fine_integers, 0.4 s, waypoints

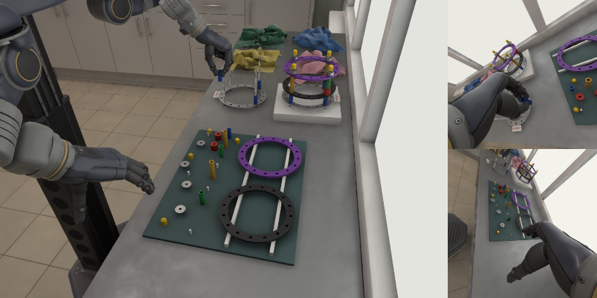R 365 -374 217, 0 0 -100, 57 82 0, 96, tips 15 -12 123, 21 106 124, 4 106 125, -13 107 122, -28 104 102. L 402 226 180, 0 0 -100, -95 -30 0, 4, tips 15 -36 124, 24 -55 125, 6 -55 125, -10 -43 56, -22 -41 51. Base. Camera 675 -721 641, -22 76 -62, 97 24 -4
36550,-37422,21679,-9358,-29975,-11,9600,1494,-1204,12306,2111,10565,12424,396,10633,12532,-1254,10668,12163,-2814,10436,10223,40225,22570,18012,-25302,18570,-27,418,1491,-3593,12407,2372,-5536,12542,550,-5485,12506,-1003,-4336,5576,-2181,-4148,5123,0,0,0

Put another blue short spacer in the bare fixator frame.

36553,-37398,21751,-9359,-29976,-1,9600,1492,-1200,12307,2112,10562,12425,393,10631,12533,-1256,10666,12164,-2815,10434,10224,38610,38680,20292,-25920,17695,19,0,1686,-4674,12071,2264,-4890,12359,559,-5134,12332,-1016,-4366,5554,-2133,-4114,5162,3,1,-1
